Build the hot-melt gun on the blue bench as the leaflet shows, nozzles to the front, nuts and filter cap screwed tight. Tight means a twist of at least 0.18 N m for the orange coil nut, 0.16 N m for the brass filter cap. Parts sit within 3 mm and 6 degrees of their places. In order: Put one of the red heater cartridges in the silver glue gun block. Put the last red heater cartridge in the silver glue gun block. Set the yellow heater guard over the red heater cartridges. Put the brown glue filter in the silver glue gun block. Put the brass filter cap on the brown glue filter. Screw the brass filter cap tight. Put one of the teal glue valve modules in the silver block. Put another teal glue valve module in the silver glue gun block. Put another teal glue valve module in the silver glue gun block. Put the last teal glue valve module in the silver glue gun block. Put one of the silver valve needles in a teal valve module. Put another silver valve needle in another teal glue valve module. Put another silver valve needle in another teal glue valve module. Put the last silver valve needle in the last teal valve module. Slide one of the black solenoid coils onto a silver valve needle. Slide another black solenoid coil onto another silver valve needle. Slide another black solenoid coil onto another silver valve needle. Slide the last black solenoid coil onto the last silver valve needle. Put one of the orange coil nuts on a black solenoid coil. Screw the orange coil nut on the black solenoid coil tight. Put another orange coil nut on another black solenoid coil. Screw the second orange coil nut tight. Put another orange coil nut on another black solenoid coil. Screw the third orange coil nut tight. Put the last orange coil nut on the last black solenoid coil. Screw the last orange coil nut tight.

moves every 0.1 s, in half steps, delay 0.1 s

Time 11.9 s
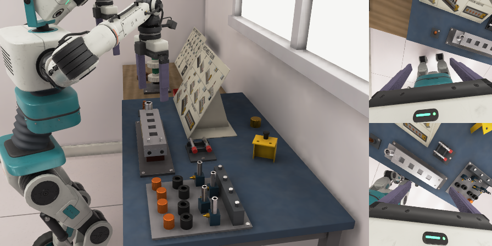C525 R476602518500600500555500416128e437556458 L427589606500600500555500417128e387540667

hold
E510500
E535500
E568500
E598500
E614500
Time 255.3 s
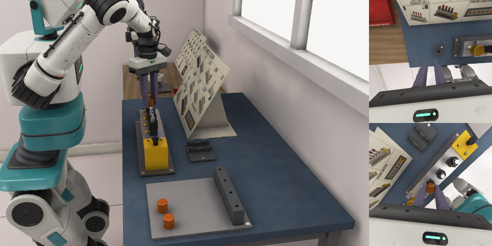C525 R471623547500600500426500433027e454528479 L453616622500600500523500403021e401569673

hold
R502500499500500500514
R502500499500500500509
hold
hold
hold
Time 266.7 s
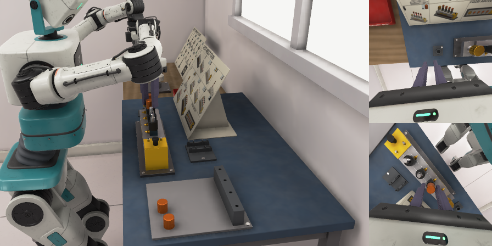C525 R471623547500600500423500564028e475564473 L453616622500600500523500403021e401569673

hold
hold
R500500500500518500500
R500500500500548500500e496486499
R500500500500576500500
R500500500500594500500
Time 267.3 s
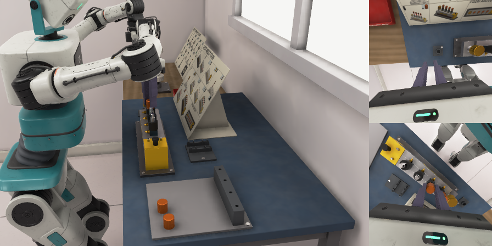C525 R471623547500600500442500581027e474563473 L453616622500600500523500403021e401569673

R500500500500604500500e493478498
R500500500499606498500
R500500500499606498500
R502500499500606500500e491476499
R502500499500608500500
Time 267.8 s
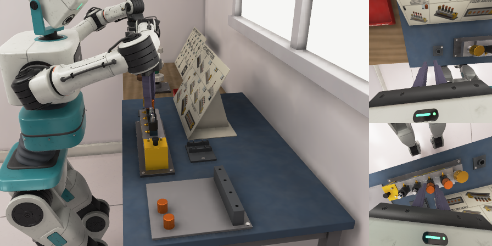C525 R470624547500600500537500593027e473558472 L453616622500600500523500403021e401569673

R502500499499608498500
R500500500499606498500e490474501
R502500499500606500500
R502500499500606500500e488472502
R502500499499608498500
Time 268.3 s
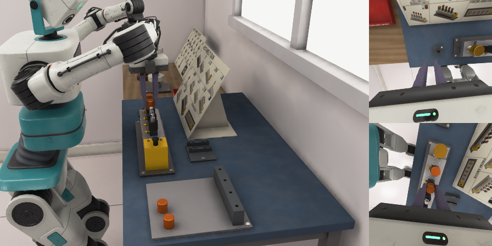C525 R471624547499600500599501516027e470551472 L453615622500600500523500403021e401569673

R500502500499608498500e485470505
R502502499499606498500
R502502499499606498500e483470506
R502502499499606498500
R502502499499606498500e481468506
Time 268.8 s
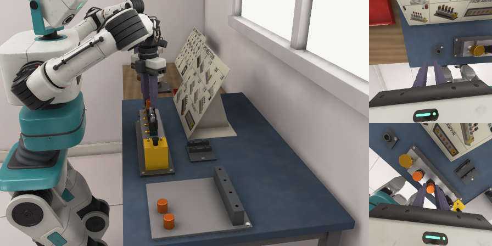C525 R471624547499600500564500424027e466543474 L453616622500600500523500403021e401569673

R501502497499608498500
R501502497499608498500e476466510
R499502498500606500500
R499500498500598500500e475470515
R500500500500584500500
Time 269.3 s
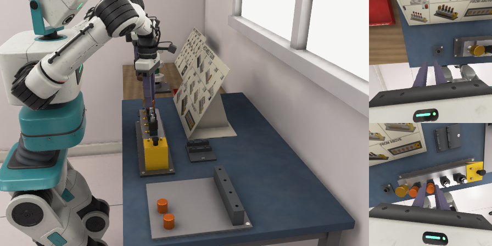C525 R471624547500600500468500405027e460535476 L453616622500600500523500403021e401569673

R500500500500568500500
R500500500500552500500
R500500500500536500500
R500500500500518500500
hold
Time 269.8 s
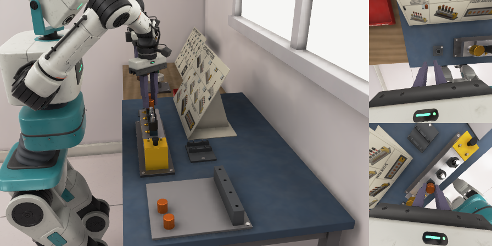C525 R471624547500600500427500432027e456530478 L453616622500600500523500403021e401569673

hold
R500500500500500500515
R500500500500500500510
hold
hold
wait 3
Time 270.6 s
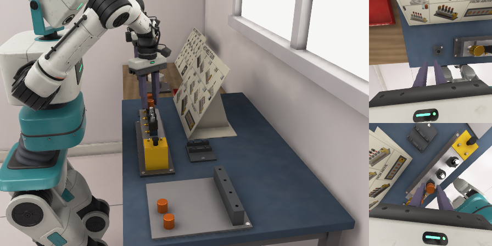C525 R471624547500600500426500433037e456530478 L453616622500600500523500403021e401569673

hold
R500492500
R500476500e489488497
R502462493
R503456482
R503464472500486500500
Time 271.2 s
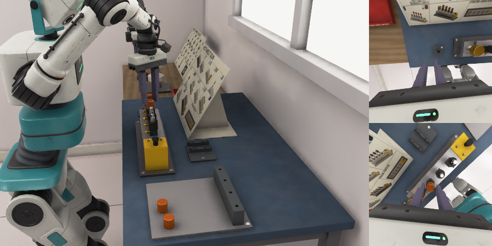C525 R471619547500600500426500432037e454528477 L453616623500600500523500403021e401569673

R505478465500460500500
R508490447498436501505e508518442
R510496423498416501500e507528420
R514500403500406500503e501540401
R516508389498406501500
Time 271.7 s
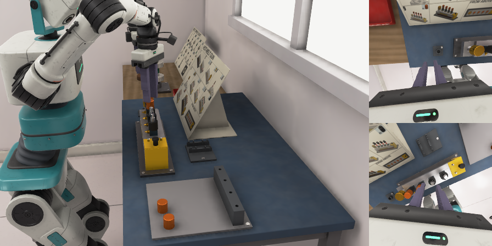C525 R473613533500600500464500407037e454531461 L453616623500600500523500403021e401569673

R517512385498410501500
R517516385498414501500
R516522383497418499500e465560406
R517524385497420499500e455558416
R515526387497420499500e451564423
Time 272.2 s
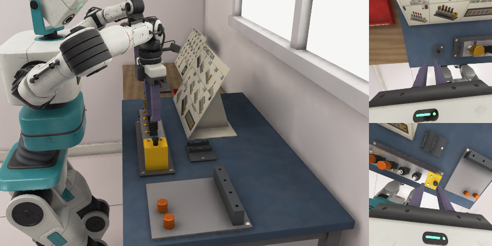C525 R477617502500600501547501412040e449548431 L453615622500600500523500403021e401569673

R515532386496422501500e450566432
R517536387496420499500e447564442
R518538389497418499505e446564451
R517544391498428501500e446560459
R515552394497446499500
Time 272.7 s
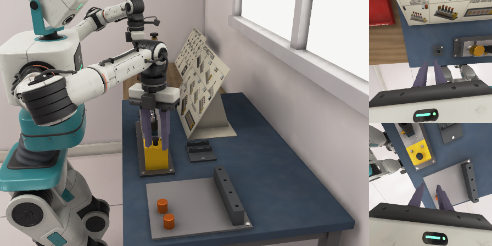C525 R481626471500600501595500470040e433567412 L453616622500600500523500403021e401569673

R514560403497468499500
R513568413497486499497
R511564437
R506550468
R503530491
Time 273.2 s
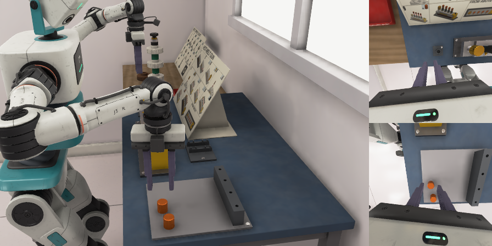C525 R484642446500600501600500498042e421580406 L453616622500600500523500403021e401569673

R501512497
hold
hold
hold
hold
R502508499
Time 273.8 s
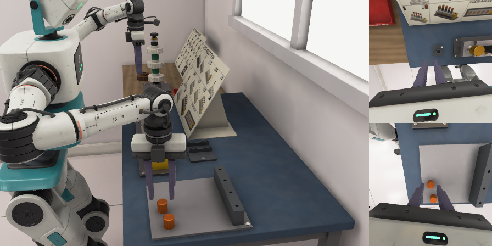C525 R485646445500600500600500497042e420581406 L453616622500600500523500403021e401569673

R503520501
R501528502
R500532500
R500530500
R500522500500500500460
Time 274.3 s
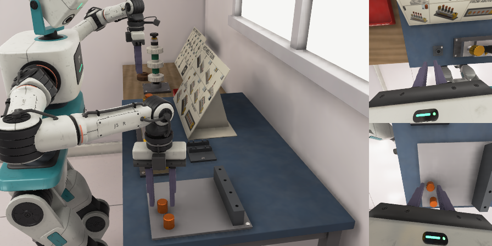C525 R485653445500600500600500497042e421581406 L453616622500600500523500403021e401569673

R500512500500500500460
R500504500500500500460
hold
R500498500500500500472
hold
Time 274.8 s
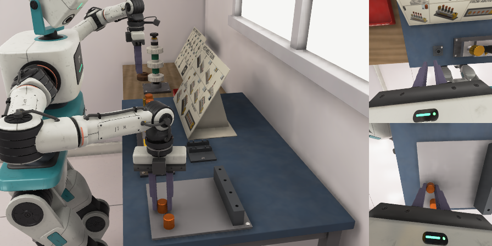C525 R485655445500600500600500497027e421581406 L453616622500600500523500403021e401569673

R501496502
R500484506
R497470511500498500500
R497464522500488500500
R495464535498474501500
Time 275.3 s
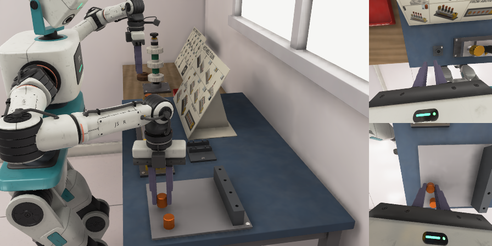C525 R485651447500600500600500499027e421581406 L453616622500600500523500403021e401569673

R492456553498446501500
R490446571501420502500
R489440586501410502500
R486438597500408500500e554452530
R485440602500410500500e559446539
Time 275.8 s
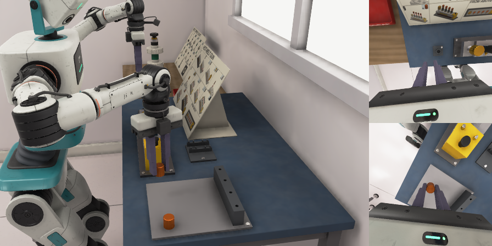C525 R482636466500600499580500560027e430574410 L453616622500600500523500403021e401569673

R485442602501416502500e563444549
R485444606501418502500e563446555
R485446608503418501500e559448563
R485450608503416501500e557452570
R486452610503414501500e556456578
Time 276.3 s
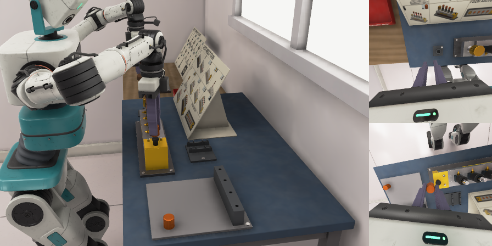C525 R478621495500600499509501600027e447559424 L453616622500600500523500403021e401569673

R486456610501410502500e554462585
R487462606502408499500e547472585
R489474588502420499500e537484572
R490486571503438501500e528492560
R492498566503464501500e523494558
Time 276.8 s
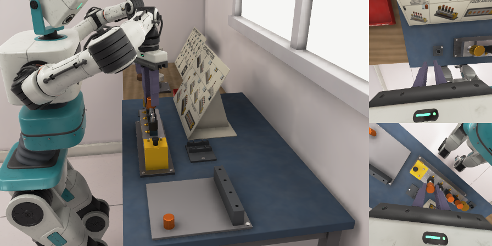C525 R474611522500600499434501575027e461549447 L453616623500600500523500403021e401569673

R492512564e520496554
R496524544e515502537
R499528517
R499518503
hold
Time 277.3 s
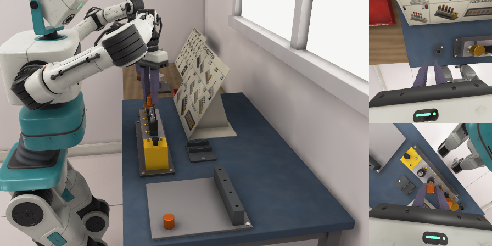C525 R473615534500600500427500568027e466549459 L453616622500600500523500403021e401569673

hold
R502500499
hold
hold
hold
R500504500
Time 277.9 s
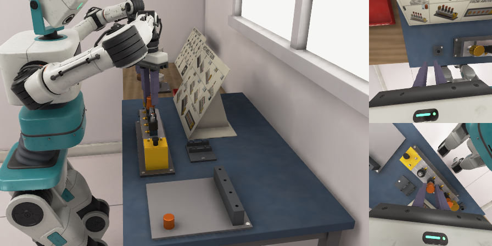C525 R473615534500600500427500568027e466549459 L453616622500600500523500403021e401569673

R500510500
R500514500
R500514500
R500520500
R500524500
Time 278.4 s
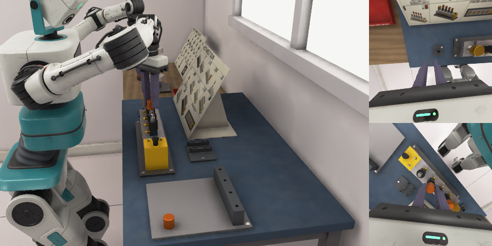C525 R473619534500600500427500568027e467551459 L453616622500600500523500403021e401569673

R500520500
R500512500
R500506500
hold
hold
R502502499499530498500e494488502
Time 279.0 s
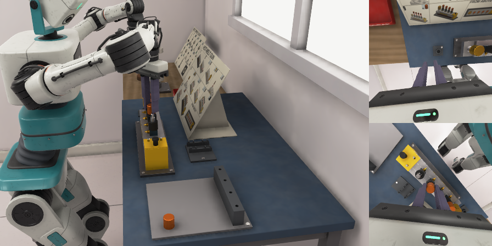C525 R473622534500600500427500568027e468553459 L453616622500600500523500403021e401569673

R502502499499562498500
R502502499500584500500e491480503
R502502499500596500500
R502502499499600498500e489474504
R502502499499602498500
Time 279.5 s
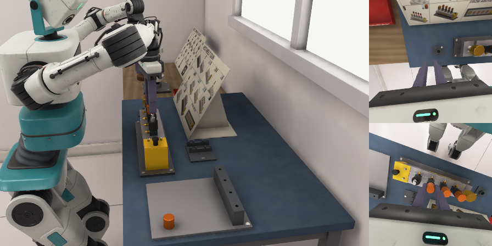C525 R473622534499600500478500598027e466549459 L453616622500600500523500403021e401569673

R502502499500602500500e487474504
R502502499500600500500
R500502500500600500500e485472507
R500502500499602498500
R500502500500602500500e482472510
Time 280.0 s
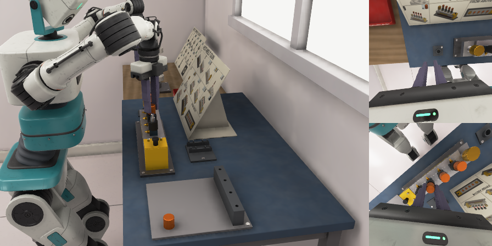C525 R473622534499600500568500573027e462542460 L453615622500600500523500403021e401569673

R502502499500602500500
R502502499500600500500e480472511
R500502500500600500500
R500502500499602498500e477468514
R500502500499602498500
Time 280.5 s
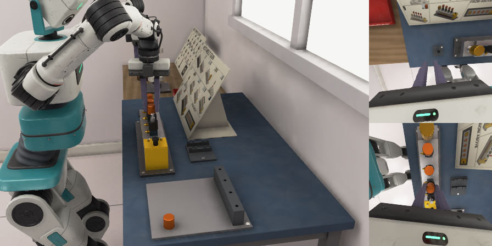C525 R473622534499600500599501484027e457534463 L453616622500600500523500403021e401569673

R501502497500602500500
R501502497500600500500
R502502499499600498500e494490506
R502502499499602498500e501498502
R502502499500602500500e500500500
